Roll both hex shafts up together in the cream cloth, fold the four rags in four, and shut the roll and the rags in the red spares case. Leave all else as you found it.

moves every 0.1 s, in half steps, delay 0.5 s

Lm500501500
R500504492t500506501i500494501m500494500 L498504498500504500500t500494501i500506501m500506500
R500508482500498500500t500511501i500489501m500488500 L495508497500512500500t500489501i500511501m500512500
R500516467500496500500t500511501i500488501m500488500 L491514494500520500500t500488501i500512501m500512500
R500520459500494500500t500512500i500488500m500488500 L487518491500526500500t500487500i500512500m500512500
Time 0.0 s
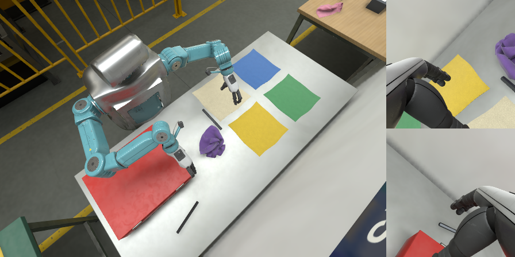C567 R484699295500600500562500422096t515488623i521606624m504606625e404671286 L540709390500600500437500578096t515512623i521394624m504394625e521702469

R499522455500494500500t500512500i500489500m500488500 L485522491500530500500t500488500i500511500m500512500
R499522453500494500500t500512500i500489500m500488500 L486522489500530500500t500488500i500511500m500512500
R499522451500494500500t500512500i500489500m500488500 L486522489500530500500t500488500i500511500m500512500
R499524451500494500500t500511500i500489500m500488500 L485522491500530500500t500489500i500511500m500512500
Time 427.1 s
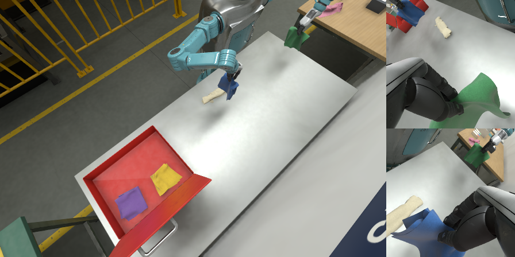C567 R542694406492599493576510564000t515536625i522549625m507551625e474673422 L657706503511599509576486564000t515464625i521450626m506449626e680671580

hold
hold
hold
hold
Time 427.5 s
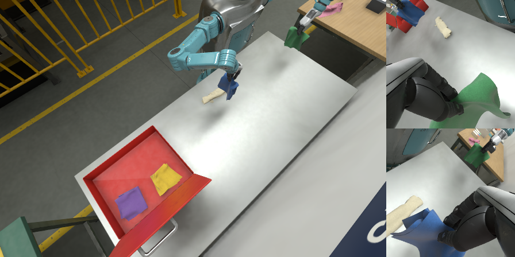C567 R542694406492599493576510564000t515536625i522549625m507551625e474673422 L657706503511599509576486564000t515464625i521450626m506449626e680671580

hold
hold
B500498500
B499493500
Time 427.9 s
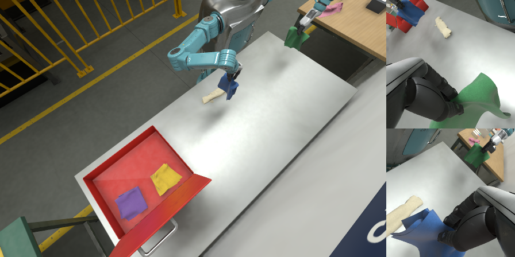C567 R542694406492599493576510564000t515536625i522549625m507551625e474673422 L657706503511599509576486564000t515464625i521450626m506449626e680671580

B499488500
B499483500
B499479500
B499474500
B499469500
B499465500
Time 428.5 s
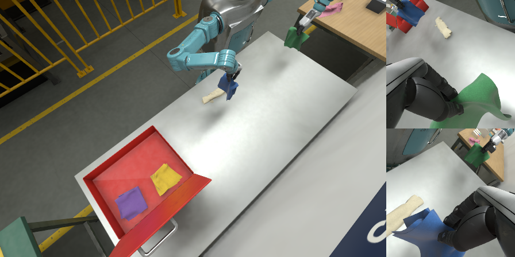C567 R541694406492599493576511564000t515536625i522549625m507551625e473673421 L655706502510599509576486564000t515464625i521450626m506449626e679671580

B498461500
B498457501
B498453501
B498450500
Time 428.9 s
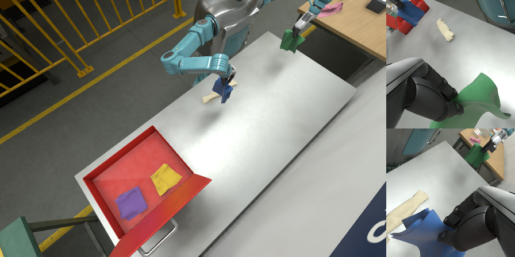C567 R533694400492599493576511564000t515536625i522549625m507551625e466673416 L647706496511599509576486564000t515464625i521450626m506449626e672671574

B498446500
R500500500 B498443500
B497440500
B497437500
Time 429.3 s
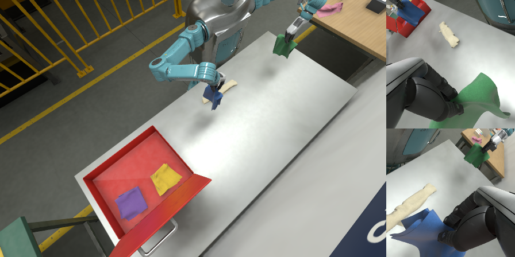C567 R519694389492599493576511564000t515536625i522549625m507551625e452673405 L633706486511599509576486564000t515464625i521450626m506449626e658671564

B497434501
B497432501
B497431500
B497429500
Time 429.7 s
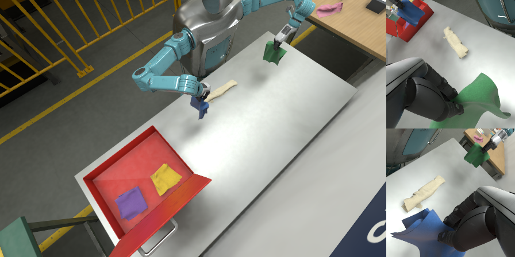C567 R499694374492599493576511564000t515536625i522549625m507551625e434673391 L614706471511599509576486564000t515464625i521450626m506449626e640671550

B497428500
B497427500
B497426500
B497425501
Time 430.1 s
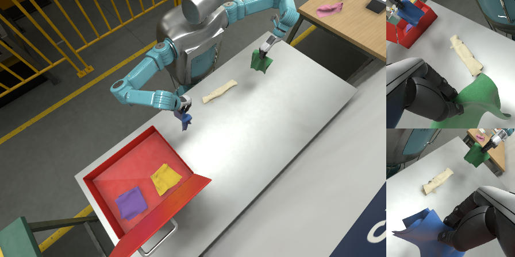C567 R476694356492599493576511564000t515536625i522549625m507551625e411673374 L591706454511599509575486564000t515464625i521450626m506449626e617671533

B497426501
B497426500
B497427500
B497427500
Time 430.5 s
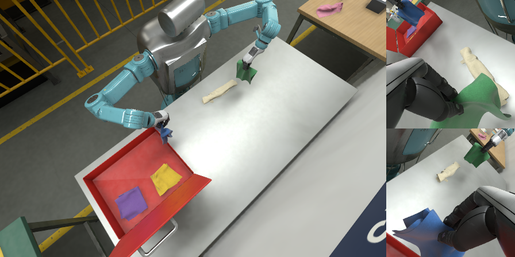C567 R451694337492599493576511564000t515536625i522549625m507551625e386673355 L565706434511599509575486564000t515464625i521450626m506449626e591671514

B497428500
B497430501
B497432501
B497435500
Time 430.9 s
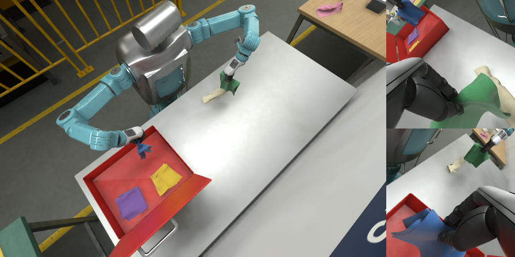C567 R425694317492599493576511565000t515536625i522549625m507551625e360673335 L539706415511599509575486564000t515464625i521450626m506449626e565671494

B497437500
B497439500
B498442500
B498446500
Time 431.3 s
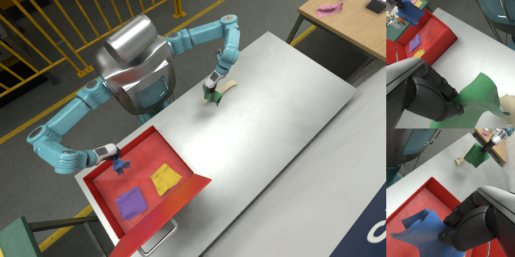C567 R400694298492599493576510565000t515536625i522549625m507551625e335673315 L514706396511599509575486564000t515464625i521450626m506449626e540671475

B498449501
B498452501
B498456500
B498460500
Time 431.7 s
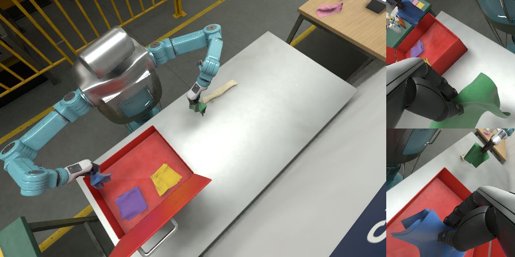C567 R378694282492599493576510565000t515536625i522549625m507551625e313673298 L492706379511599509575486564000t515464625i521450626m506449626e518671458

B498465500
B499469500
B499474500
B499478500
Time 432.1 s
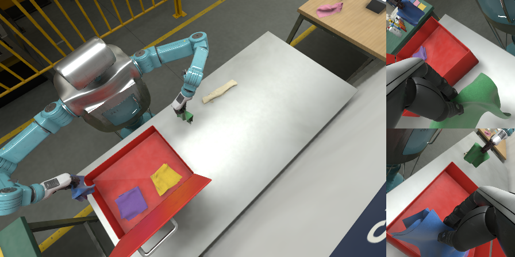C567 R361694268492599493575510565000t515536625i522549625m507551625e295673284 L475706366511599509575486565000t515464625i521450626m506449626e500671445

B499483500
B499487500
B500492500
hold
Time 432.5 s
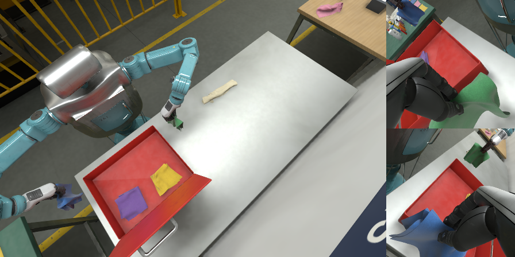C567 R349694259492599493575510565000t515536625i522549625m507551625e282673275 L463706357511599509575486565000t515464625i521450626m506449626e487671435

hold
hold
hold
hold
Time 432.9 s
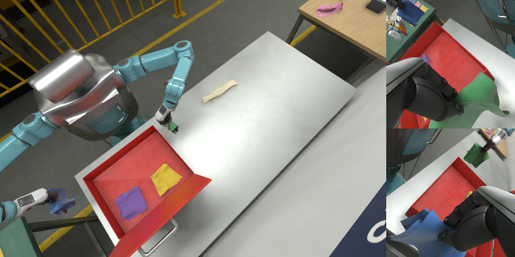C567 R344694255492599493575510565000t515536625i522549625m507551625e276673270 L457706353511599509575486565000t515464625i521450626m506449626e481671430

hold
hold
hold
hold
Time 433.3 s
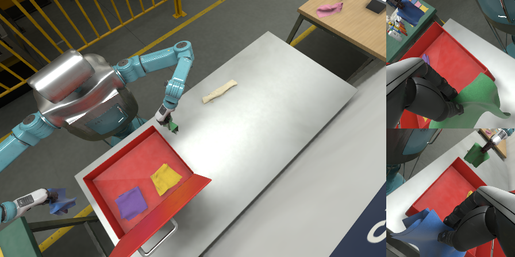C567 R344694255492599493575510565000t515536625i522549625m507551625e275673269 L458706352511599509575486565000t515464625i521450626m506449626e480671430

hold
hold
hold
hold
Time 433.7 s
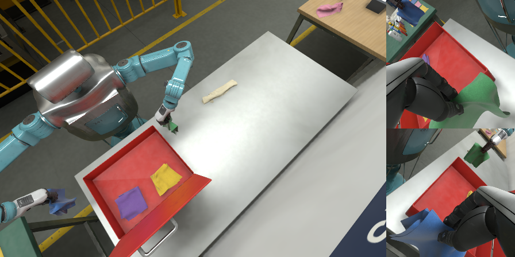C567 R344694255492599493575510565000t515536625i522549625m507551625e275673269 L457706352511599509575486565000t515464625i521450626m506449626e480671430

hold
hold
hold
hold
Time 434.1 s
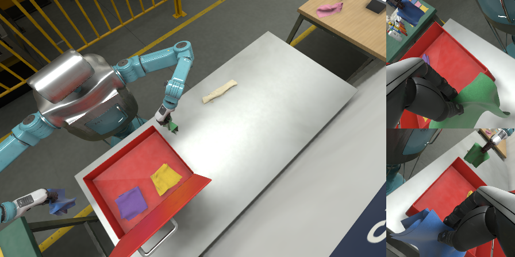C567 R344694255492599493575510565000t515536625i522549625m507551625e275673269 L457706352511599509575486565000t515464625i521450626m506449626e480671430

hold
hold
hold
hold
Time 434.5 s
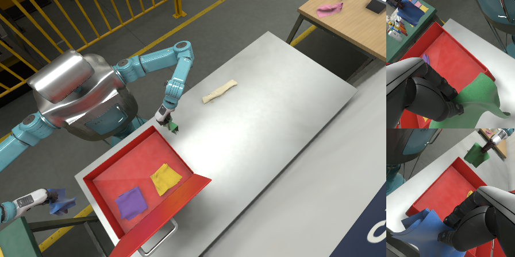C567 R344694255492599493575510565000t515536625i522549625m507551625e275673269 L457706352511599509575486565000t515464625i521450626m506449626e480671430

hold
hold
hold
hold
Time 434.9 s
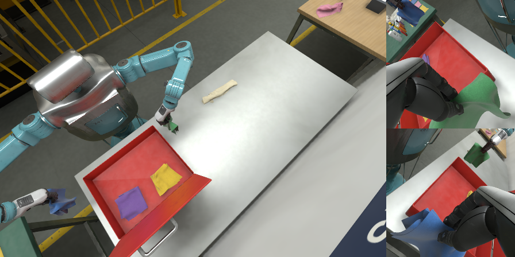C567 R344694255492599493575510565000t515536625i522549625m507551625e275673269 L457706352511599509575486565000t515464625i521450626m506449626e480671430

hold
hold
hold
hold
L495508495502500498500
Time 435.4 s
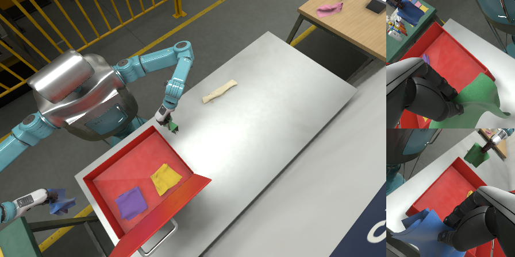C567 R344694255492599493575510565000t515536625i522549625m507551625e275673269 L457706352511599509575486565000t515464625i521450626m506449626e480671430

L490516490503498496500
L485524483503498495500
L482530480505498495500
L480530480505498495500
L476526477505498493500
L474522477505500493500
L471518474506500491500
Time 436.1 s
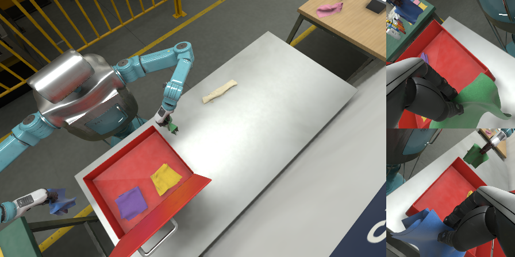C567 R344694255492599493575510565000t515536625i522549625m507551625e275673269 L456708351512599510574484565000t515464625i521450626m506449626e480671428

L471516472508500491500
L469514471508500491500
L471516474505500493500e496486446
L470518476505500493500
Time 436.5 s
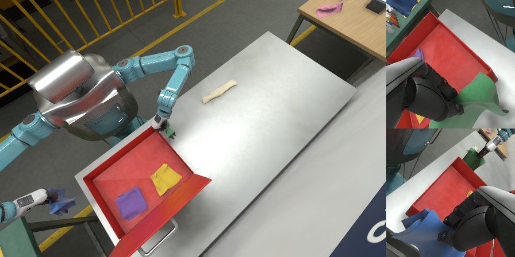C567 R344694255492599493575511565000t515536625i522549625m507551625e275673269 L452714346516598515573478565000t515464625i521450626m506449626e482671422

L471518474505500493500
L471520474505500493500
L472520474505500495500
L472520476505500495500
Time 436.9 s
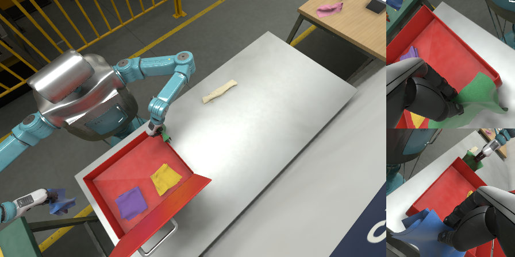C567 R344694255492599493575511565000t515536625i522549625m507551625e275673269 L446717341522595520571470564000t515464625i521450626m506449626e482670411

L472522476505500493500
L472524476505500493500
L472524476505500495500
L474526477505500495500
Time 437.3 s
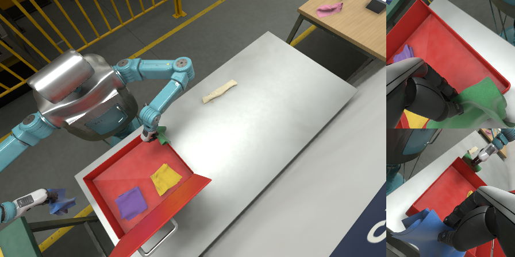C567 R344694255492599493575511565000t515536625i522549625m507551625e275673269 L440721336527593524569463562000t515464625i521450626m506449626e481668400

L474526479503500495500
L474524479503500495500e482500458
L474524477503500495500e478498455
L474524477505500495500
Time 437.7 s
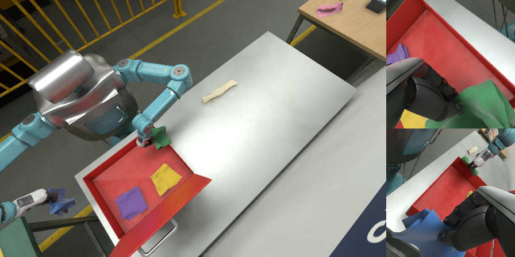C567 R343694255492599493575511565000t515536625i522549625m507551625e275673269 L434726331531591528567458560000t515464625i521450626m506449626e479668389

L474524477505500495500
L476526477503500495500
L476528479503502495500
L475530481505502495500
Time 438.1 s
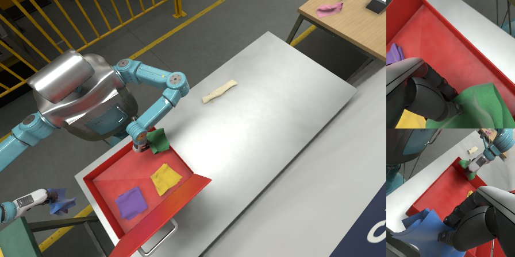C567 R344694255492599493575511565000t515536625i522549625m507551625e275673269 L428732325536588532565452559000t515464625i521450626m506449626e474669377

L476530479505500495500
L478530479503500495500
L476528479503500495500
L476526479505500495500
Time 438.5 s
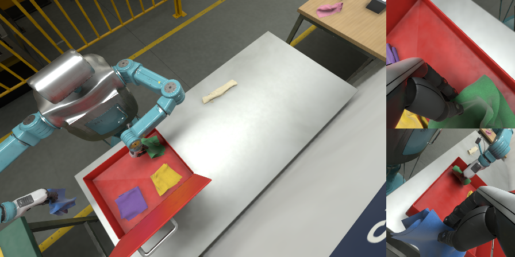C567 R343694255492599493575511565000t515536625i522549625m507551625e275673269 L424737321539586534564448557000t515464625i521450626m506449626e470670370

L476528479505500495500
L476526479503500495500
L481520482503500495500
L486514489
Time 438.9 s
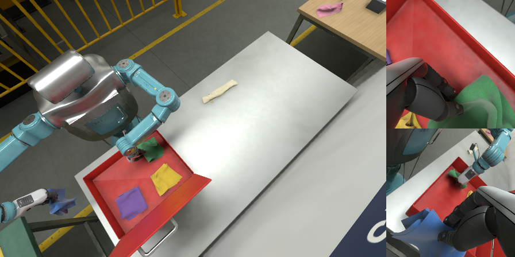C567 R344694255492599493575511565000t515536625i522549625m507551625e275673269 L419743317542583537562444555000t515464625i521450626m506449626e465673361

hold
hold
hold
L500500498
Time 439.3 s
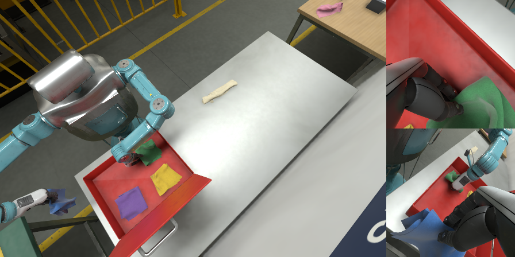C567 R344694255492599493575511565000t515536625i522549625m507551625e275673269 L414748313545580540559439553000t515464625i521450626m506449626e458677354

Lt504466485
Lt502476490i499511494m499503496
L498500500t501497497i500494499m498490499
L496498497t500512499i500484500m498488499
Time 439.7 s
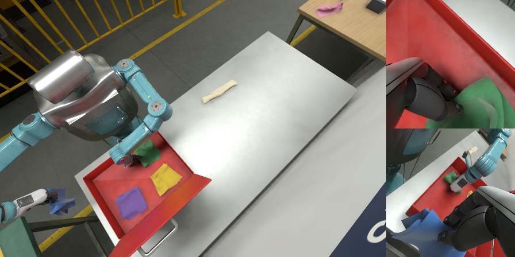C567 R344694255492599493575511565000t515536625i522549625m507551625e275673269 L413749312546579541559439553000t515464625i521450626m506449626e455678352

L496496497t500515500i499481500m499483501
L496494497t500515501m500488501e495490497
L496492497t500506500i500493499m500494500
L495492495i500499500m500498500
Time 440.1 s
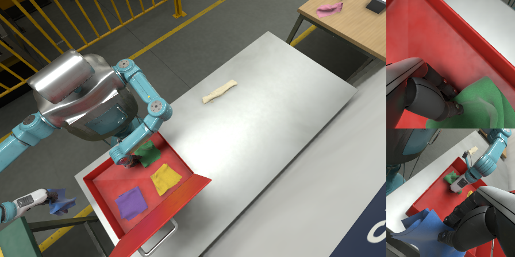C567 R344694255492599493575510565000t515536625i522549625m507551625e275673269 L413749311546579541559439553000t515463625i522448626m505447625e455678352

L493490495497500504500
L491486492495500505500
L491482492495500507500
L488476489495500507500
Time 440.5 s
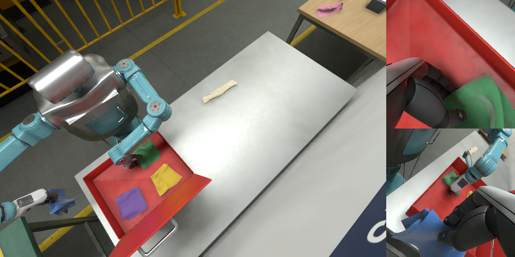C567 R344694255492599493575510565000t515536625i522549625m507551625e275673269 L412748311546579541559439553032t515477624i521430626m504430625e454677351

L488472489495500507500
L488466489492500509500
L491462492490500510500
L495460495489500512500
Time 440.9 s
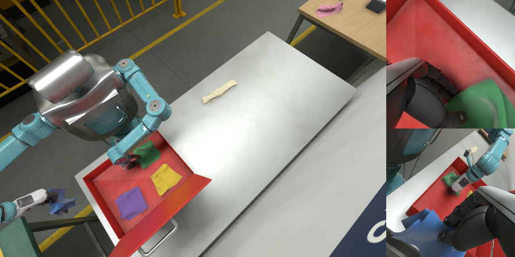C567 R344694255492599493575510565000t515536625i522549625m507551625e275673269 L410746309544581539560441554033t515477624i521429626m504429625e454676351

L496462497489500512500
L498476498492500509500
hold
hold
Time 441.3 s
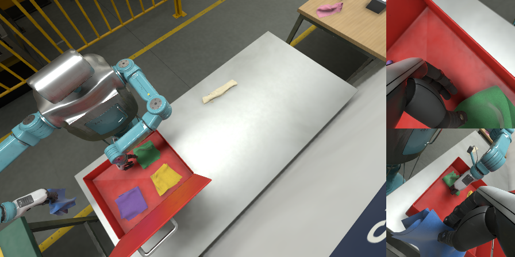C567 R343694255492599493575510565000t515536625i522549625m507551625e275673269 L408740307539585534564448557033t515477624i521430626m504429625e455674352

hold
L507500504498492500500t500495500i500506500m500506500
L513500507496482501500t500489500m500510500e513490515
L519500508493474503500i500506500m500505500
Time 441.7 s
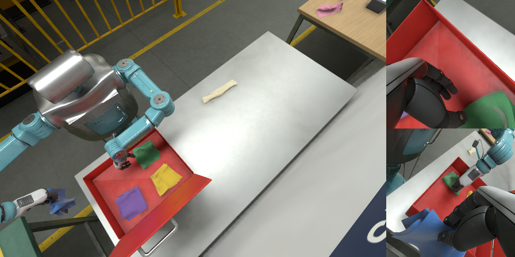C567 R344694255492599493575510565000t515536625i522549625m507551625e275673269 L407734306533590529567456560033t515477624i521430626m504429625e459672355

L521500508491470502500t500497500i500506500m500505500
L522502511489468502500t499500500i500502500m500501500
L522502511489466502500t500497499i500504499m500503499
L522502511489466502500t500499500i500502500m500501500
L522502511489468502500t500499500i500503500m500501500
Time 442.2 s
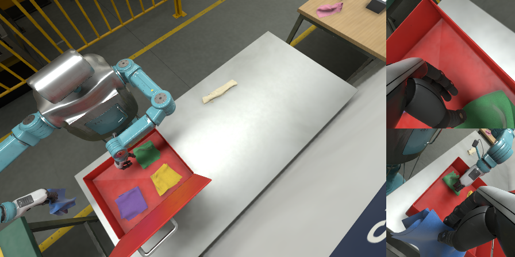C567 R344694255492599493575510565000t515536625i522549625m507551625e275673269 L408734307531590529563457564024t515473624i521434626m504435625e460672357

L524502511490468500500t501494498i500505498m500503499
L524500511492466500500t500500501i500501500m500501500e517492526
L522500511491466502500t500501501i500498501e514492523
L522502511489468502500i500497501m500499501
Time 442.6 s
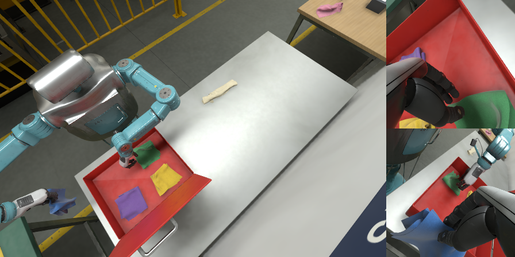C567 R344694255492599493575510565000t515536625i522549625m507551625e275673269 L412734309523593529547463580015t515468624i521439625m504439625e466670363

L524502511489468502500
L524502513489466502500
L522502512491466502500
L522502511491468502500
